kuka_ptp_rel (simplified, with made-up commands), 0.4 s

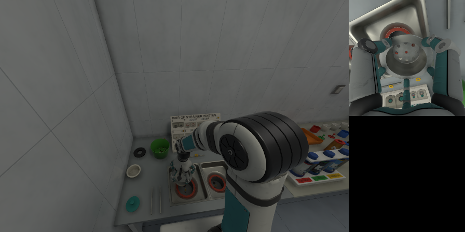R joints -12 8 135 1 37 -4, 416 80 943, 0 1 -100, 96 27 1, 111, tips 0 -63 147, 60 -21 147, 38 51 147, -38 51 147, -62 -21 147. Torso joints 684. Base. Camera 28 176 1648, 82 -10 -57, -13 -99 0

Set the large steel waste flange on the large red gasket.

PTP_REL {A1 4.48, A2 8.53, A3 3.03, A4 0.81, A5 -11.62, A6 1.37}
GRIP(95.9)
